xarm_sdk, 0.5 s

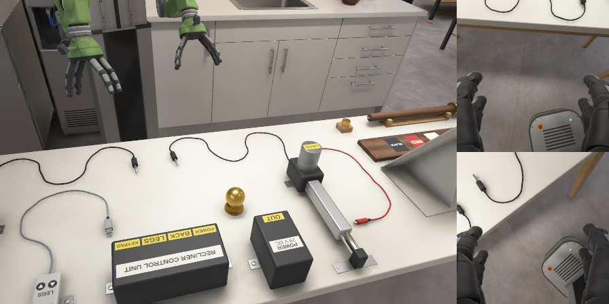R 382 -229 128, 38 -4 -92, -72 -64 -27, 126, tips 18 -74 147, 18 74 147, -18 74 147, -18 -74 147. L 338 146 130, 61 -12 -78, -22 -98 -2, 126, tips 18 74 147, 18 -74 147, -18 -74 147, -18 74 147. Base. Camera 1334 -403 630, -64 46 -62, 54 84 7
right.set_servo_cartesian([382.1, -228.8, 128.2, -163.7, -15.9, -52.6])
right.set_gripper_position(850)
right.move_thumb(18.4, -73.8, 146.7)
right.move_index(18.4, 73.6, 146.7)
right.move_middle(-18.4, 73.6, 146.7)
right.move_ring(-18.4, -73.6, 146.7)
left.set_servo_cartesian([338.2, 145.7, 130.0, -178.6, -38.4, -13.6])
left.set_gripper_position(850)
left.move_thumb(18.4, 74.0, 146.6)
left.move_index(18.4, -74.1, 146.5)
left.move_middle(-18.4, -74.1, 146.5)
left.move_ring(-18.4, 74.1, 146.5)
base.move(0.0, 0.0, 0.0)

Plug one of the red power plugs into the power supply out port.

right.set_servo_cartesian([382.7, -228.6, 128.0, -163.7, -16.0, -52.7])
left.set_servo_cartesian([338.7, 145.9, 129.6, -178.6, -38.3, -13.6])
base.move(67.6, 6.0, -4.4)
